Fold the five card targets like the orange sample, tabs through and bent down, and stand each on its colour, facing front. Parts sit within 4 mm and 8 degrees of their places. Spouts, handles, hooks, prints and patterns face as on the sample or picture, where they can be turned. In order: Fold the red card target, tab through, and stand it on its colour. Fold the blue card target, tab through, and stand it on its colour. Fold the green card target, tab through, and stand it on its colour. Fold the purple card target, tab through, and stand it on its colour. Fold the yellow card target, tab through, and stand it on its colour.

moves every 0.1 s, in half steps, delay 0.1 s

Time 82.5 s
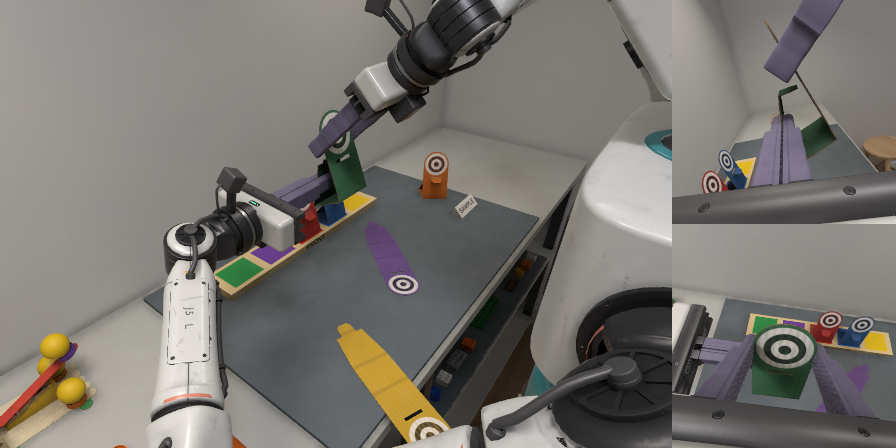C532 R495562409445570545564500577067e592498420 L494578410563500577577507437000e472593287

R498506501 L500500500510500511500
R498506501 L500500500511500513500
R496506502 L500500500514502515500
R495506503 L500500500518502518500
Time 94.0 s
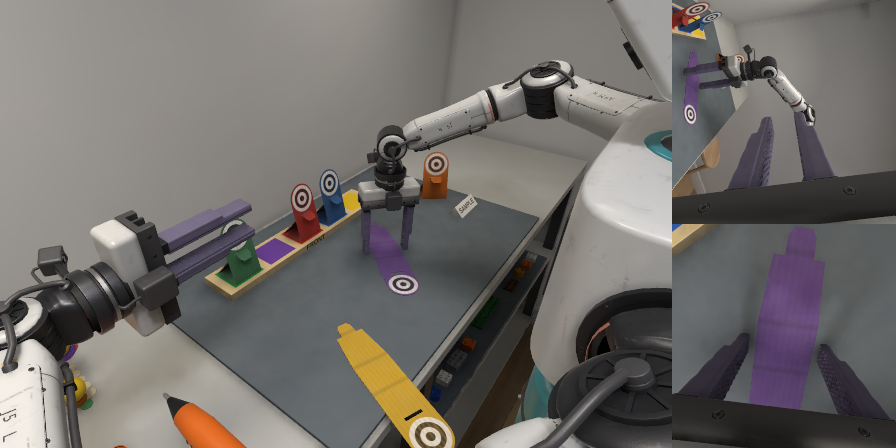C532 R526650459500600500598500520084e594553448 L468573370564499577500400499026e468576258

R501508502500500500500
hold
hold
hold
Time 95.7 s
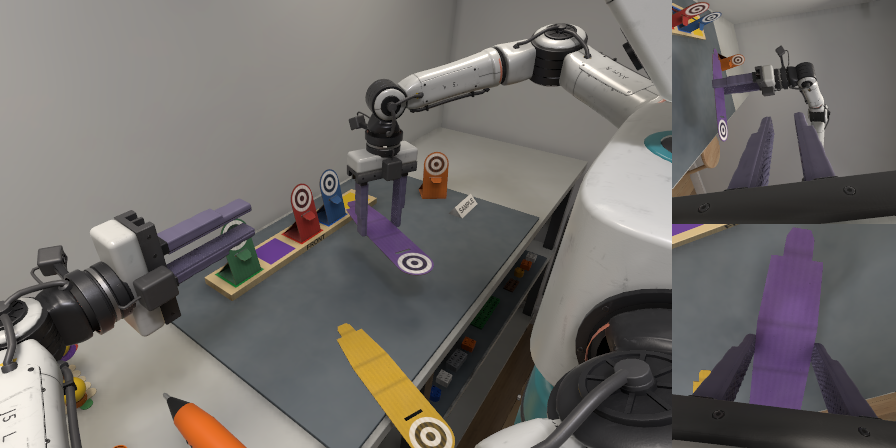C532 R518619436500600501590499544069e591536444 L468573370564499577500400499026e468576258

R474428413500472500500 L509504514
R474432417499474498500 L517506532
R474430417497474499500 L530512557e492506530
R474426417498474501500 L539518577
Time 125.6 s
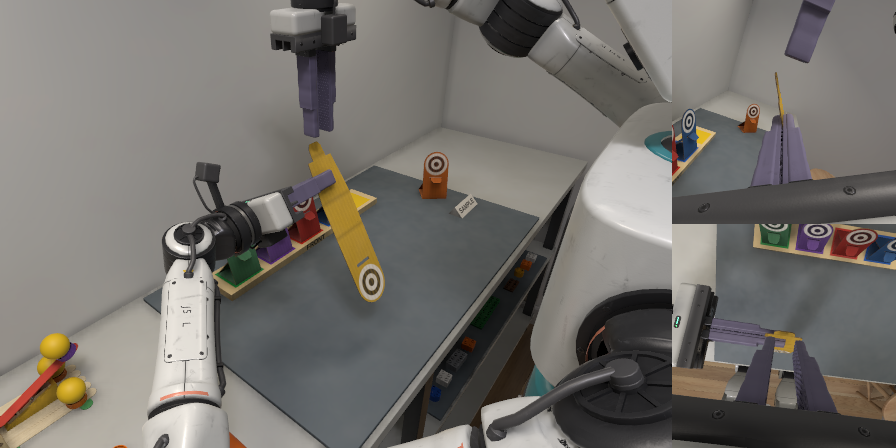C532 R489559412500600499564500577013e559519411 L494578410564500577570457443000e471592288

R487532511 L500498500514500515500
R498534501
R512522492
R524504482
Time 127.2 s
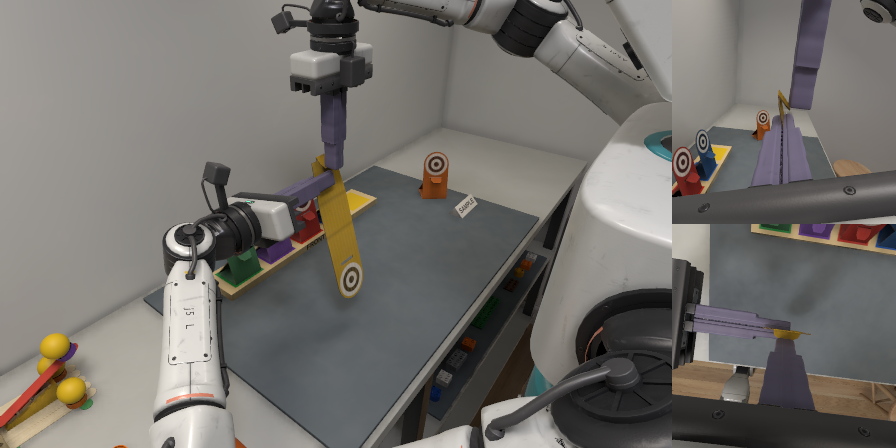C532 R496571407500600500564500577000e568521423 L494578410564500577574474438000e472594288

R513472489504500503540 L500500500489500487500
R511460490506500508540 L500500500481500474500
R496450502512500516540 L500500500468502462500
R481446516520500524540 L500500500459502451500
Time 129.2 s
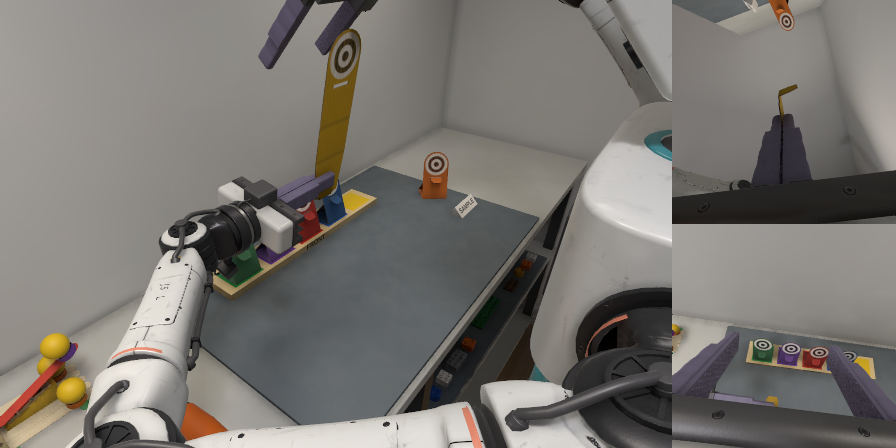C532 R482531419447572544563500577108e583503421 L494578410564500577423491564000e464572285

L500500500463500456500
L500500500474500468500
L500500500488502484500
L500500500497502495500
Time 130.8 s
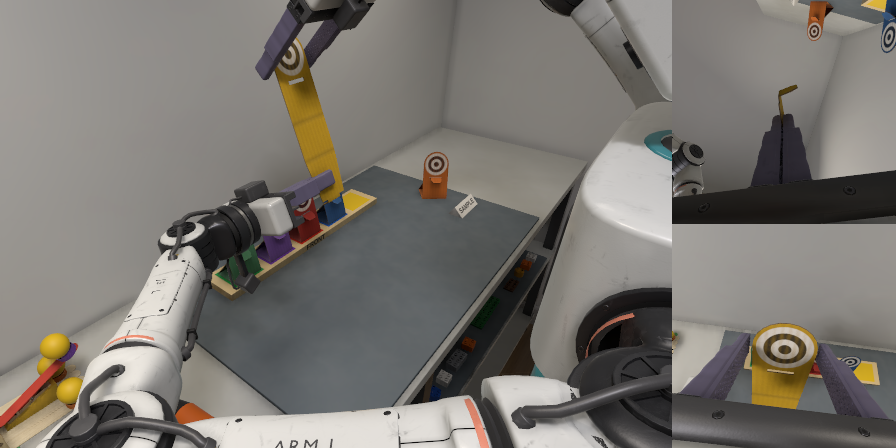C532 R477537423446571545564500577082e580506422 L494578410564500577429538560000e463568285

hold
hold
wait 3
R502498499500500500493 L500500500501500502500
R508496494 L500500500511500514500
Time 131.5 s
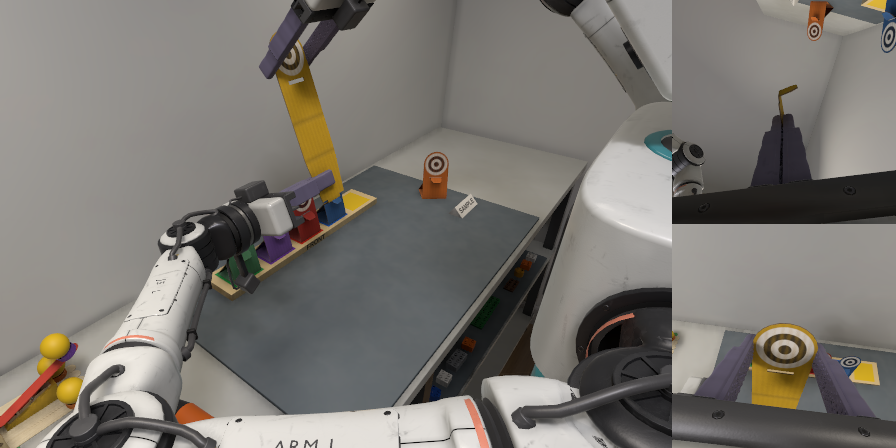C532 R477537423446571545564500577067e580506422 L494578410564500577429538560000e463569285

R516494488500500500504 L500500500523500529500
R524492482 L500500500534498543500e501508497
R531494476 L502500499544498554500
R535498472502502499500 L500500500552500566500
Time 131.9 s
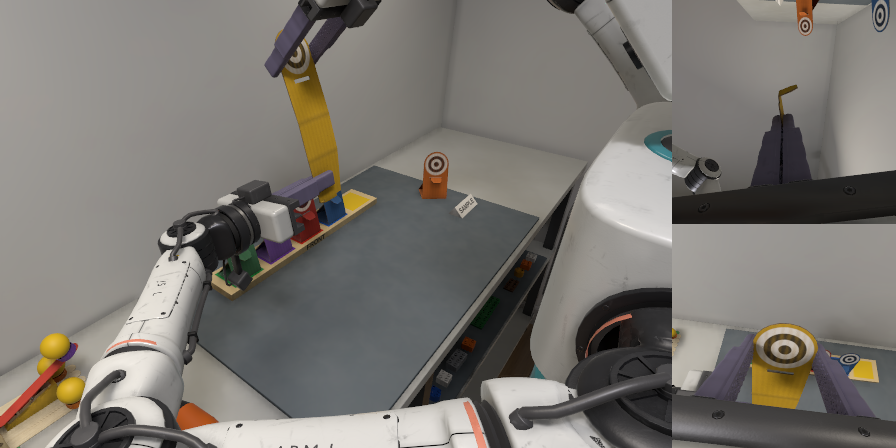C532 R480535420446571545564500577067e582505422 L494578410564500577424512563000e463570285

R540504468e523482498 L500500500560500573500
R540514468e522486500 L500502500562498579500
R539520470e520492504 L500500500562498579500
R536526474499502498500 L500500500562498579500
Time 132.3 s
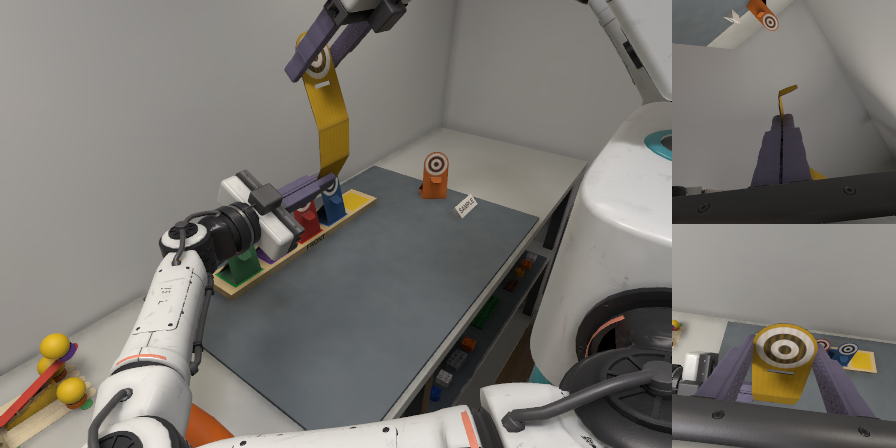C532 R488536413445570546564500577067e588502422 L494578410564500577435446554000e464576285

R531532476 L498500501562498579500
R526536481499502498500 L498500501562498579500
R521540483 L500500500563498576500
R514542489 L500500500563498576500
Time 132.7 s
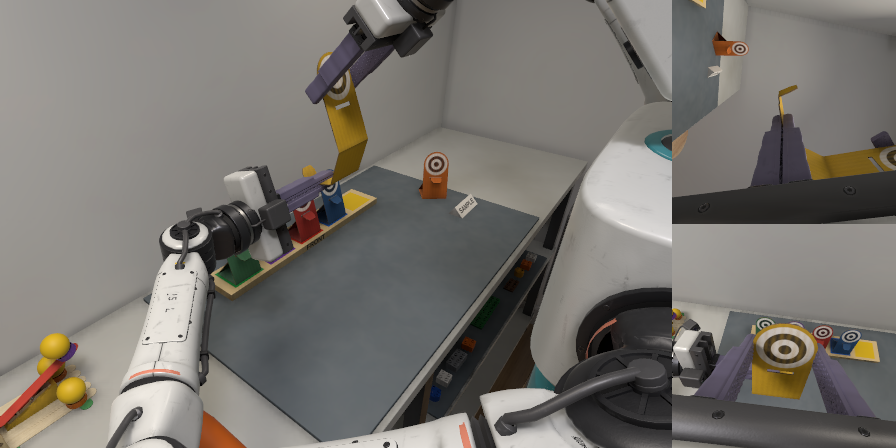C532 R495543408445571545564500577067e591502424 L494578410564500577483403515000e466582285

R510542493 L500500500564498578500
R505542497 L500500500564498578500
R501542502 L498502501563498576500
R495538504 L498500501563498576500
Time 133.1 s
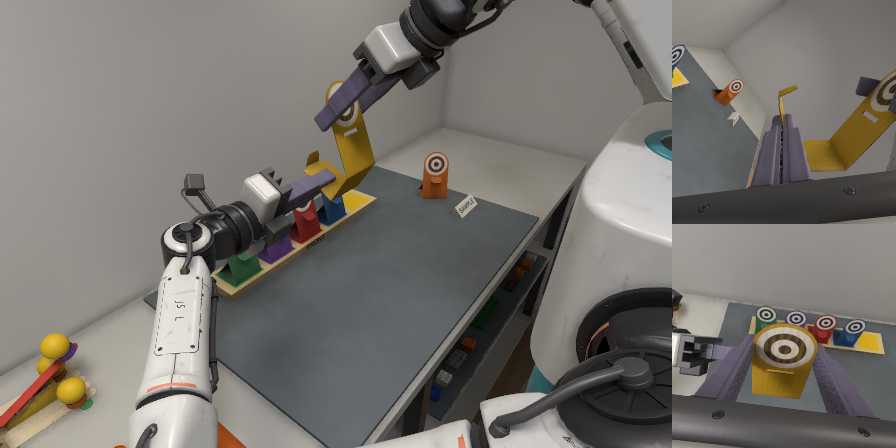C532 R498552406446571545564500577067e590504426 L494578410564500577539414467000e469588286

R493536508 L498500501562498574500
R491528509 L500500500558498570500e509518505
R489522510 L500500500549498561500
R490516507e498502501 L498498501539498548500
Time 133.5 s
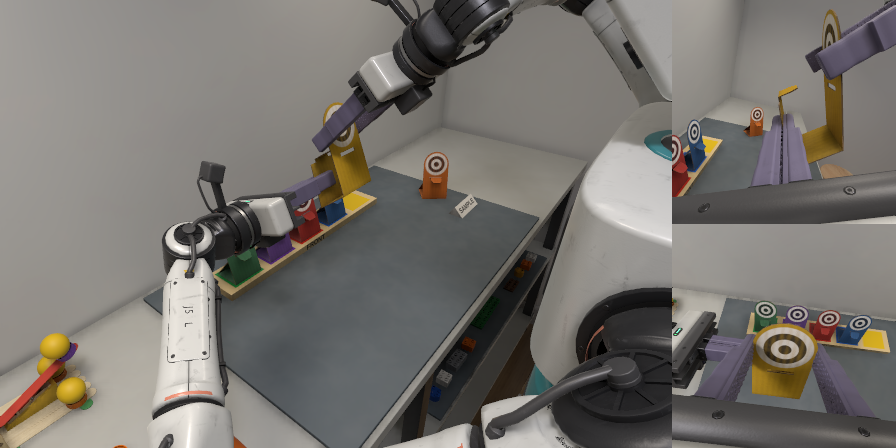C532 R496560407446571545564500577067e588507427 L494578410564500577573470439000e472593288

R492510506 L500500500530500534500
R495502504500502500500 L500500500516500519500
hold
hold
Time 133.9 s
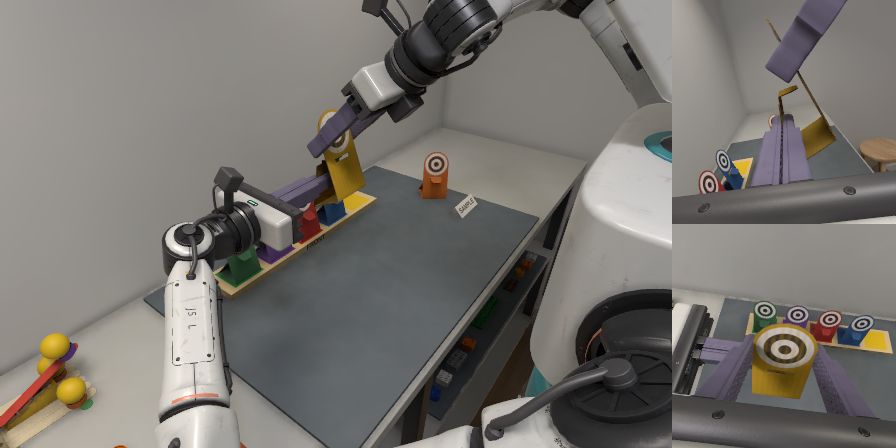C532 R494562409446571545564500576067e587508427 L494578410564500577576505436000e473596289

R502500499 L500500500
L500500500503498501500
R500504500 L500500500505498506500
R498506501 L500500500509500509500
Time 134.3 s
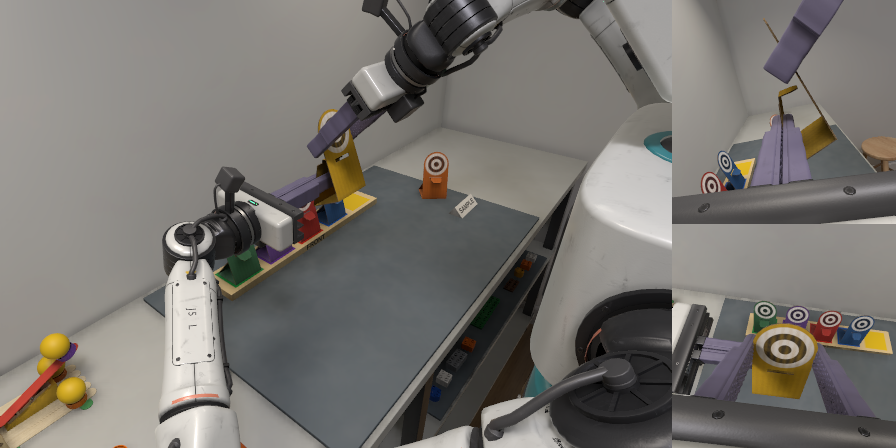C532 R494562409446571545564500577067e587508427 L494578410564500577577507436000e473596289

R499508503 L500500500511500513500
R497506504 L498500501511498513500
R497506504 L500500500514498515500
R497506504 L500500500516500519500
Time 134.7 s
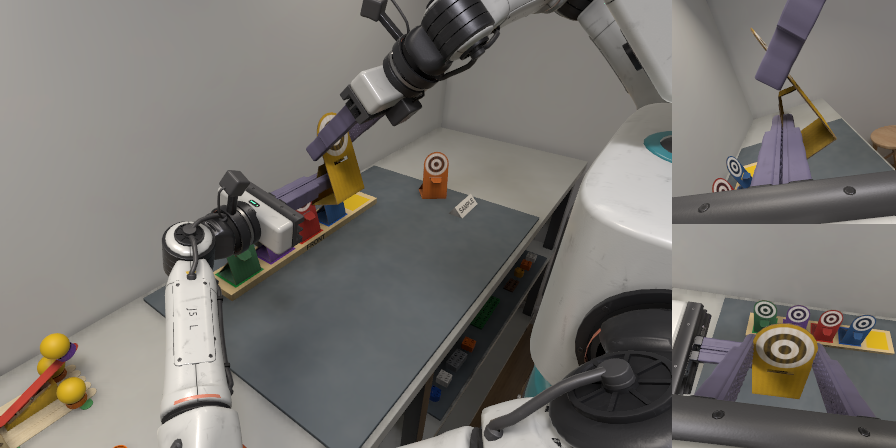C532 R494564409446571545564500577067e587508428 L494578410564500577575519437000e474596290

R495506504 L500500500519500522500
R494506505 L498500501520498524500
R494506505 L500500500521498525500
R495504504 L500500500520500524500
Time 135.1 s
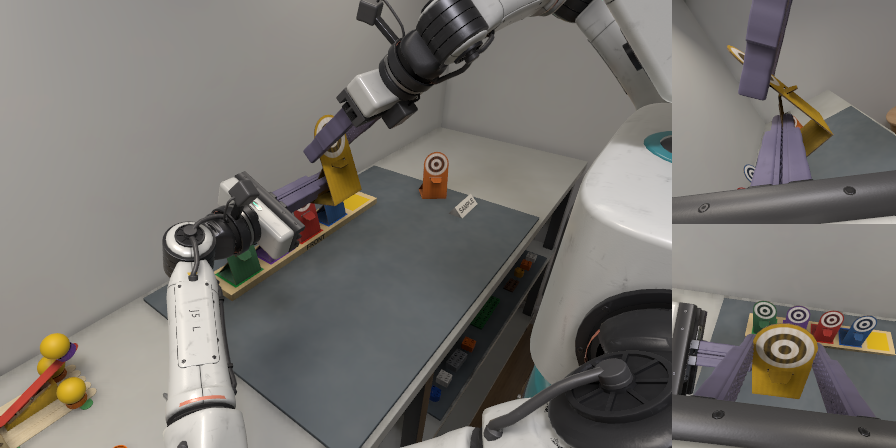C532 R493565410446571545564500577067e586509428 L494578410564500577570541441000e475598290

R497504504 L500500500514500515500
R498506501 L498500501509498509500
R498506501 L500500500504498505500
R500504500 L500498500504500503500
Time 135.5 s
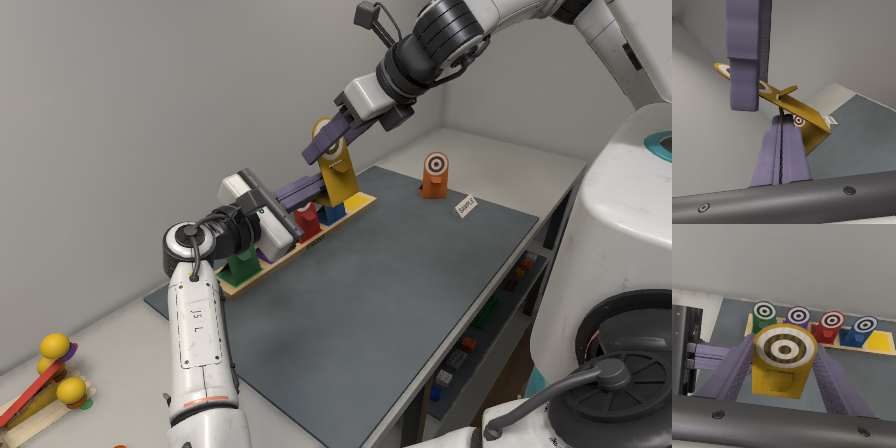C532 R492566411446571545564500577067e586510428 L494578410564500577565554446000e476599291

L500498500
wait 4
L500496500
hold
hold
hold
L500498500500498500511
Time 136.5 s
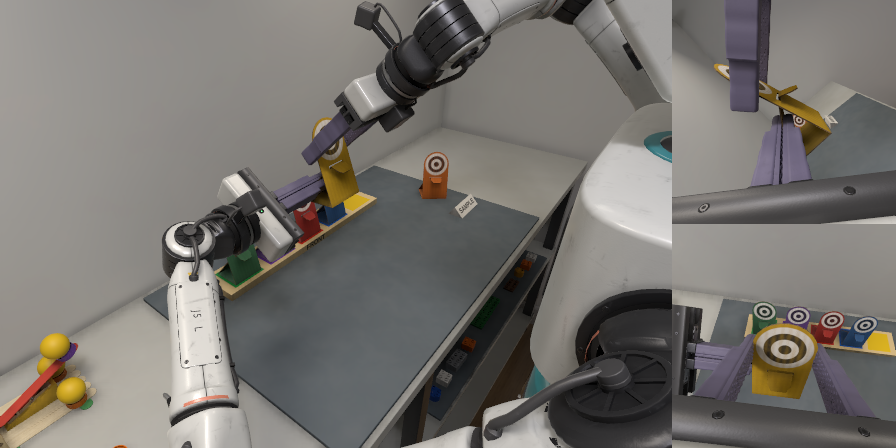C532 R492566411446571546565500576067e585510428 L494578410564500577564555446000e476599291

hold
hold
hold
L500502500
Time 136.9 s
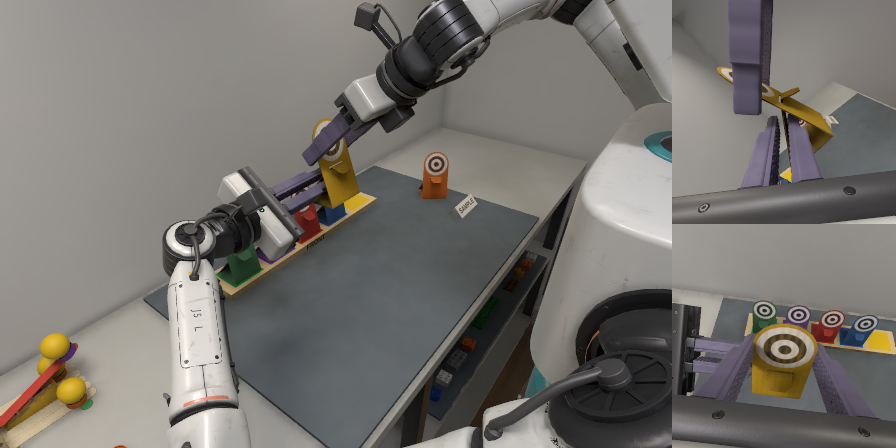C532 R492567411446571545565500576067e585510428 L494577410564500577564555446011e475599291

hold
L496502495
L489502486
L476500469
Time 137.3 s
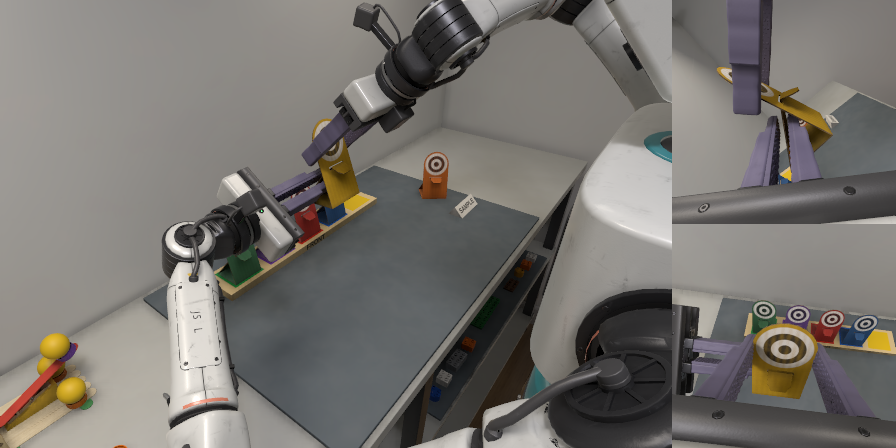C532 R492567411446571545565500576067e585510428 L494578410564500577565555447011e475599290

L462500454
R501502506 L452500441502500499539
R504508518 L448500434
R508518536501498502500 L454500440
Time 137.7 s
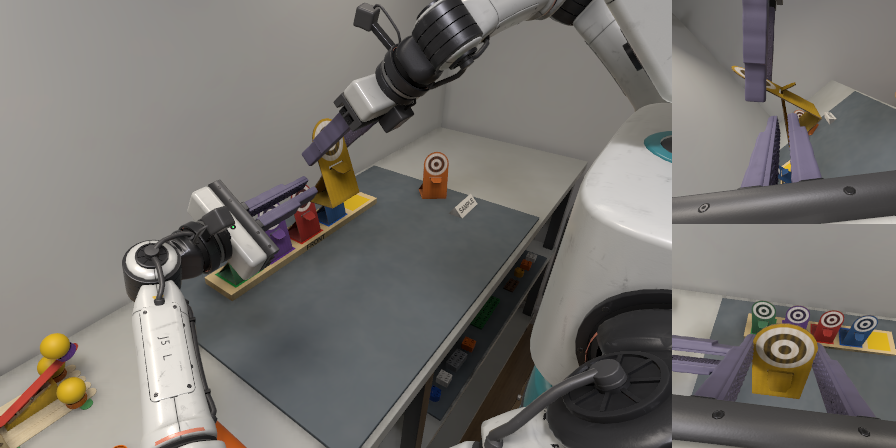C532 R492567412446571546565500576067e586510429 L485578399563499577565555447011e475598283

R515526559 L469498459
R521536581501500502500 L485500478
R524542597501500502500e559536545 L495500494
R526548605502500504500e566540544
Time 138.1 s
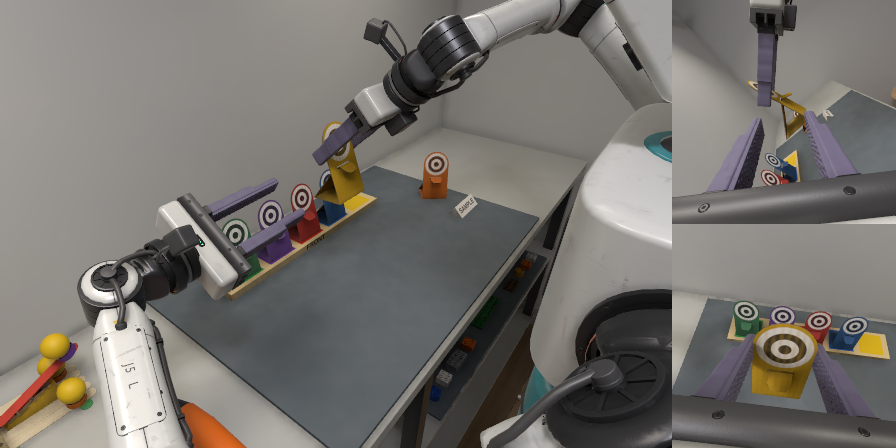C532 R496574426445570545564500577067e593516436 L479577391564499577565555447050e474597277

R525546608
R527548607504500503500
R527548607 L500502500
R527548607504500503500e559544521
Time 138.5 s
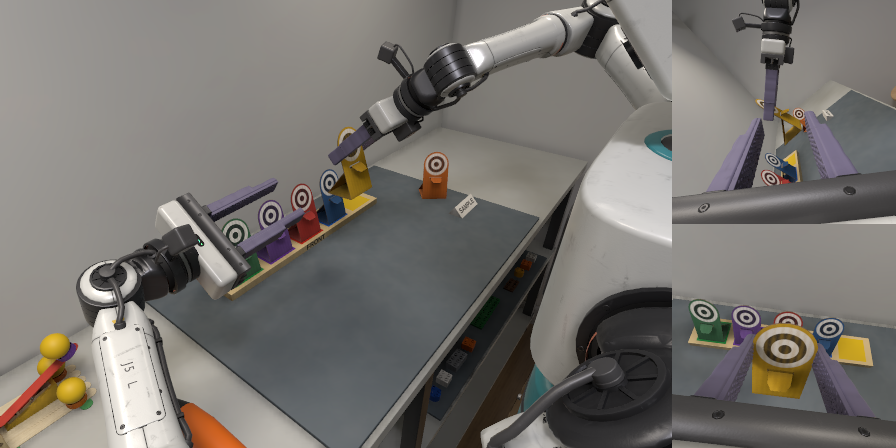C532 R502584450443568546564500577067e608526445 L479577391564499577565555447050e474597277

R525546608e553538514
R526544605502500504500e547538511
R526544601e539534508
R525544599504500503500e534532506
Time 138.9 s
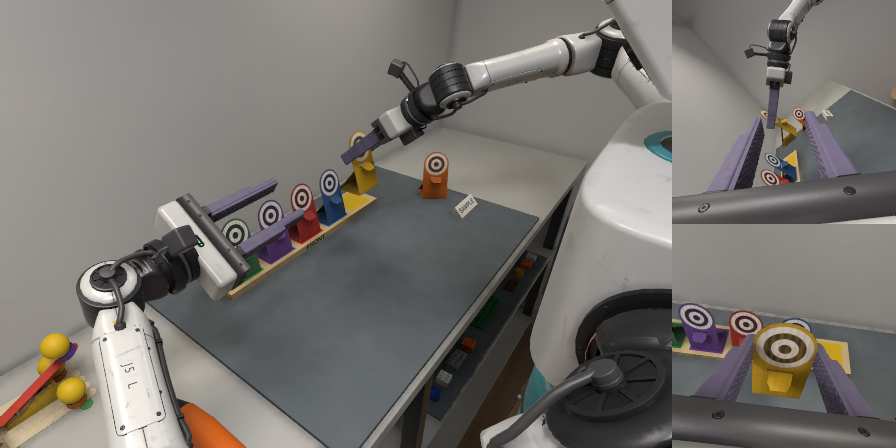C532 R508594473442566547564501577067e620535448 L479577391564499577565555447050e474597277

R525546603e522530505
R520548601501500502500e513528505
R512550594502500504500e494524505
R499552580
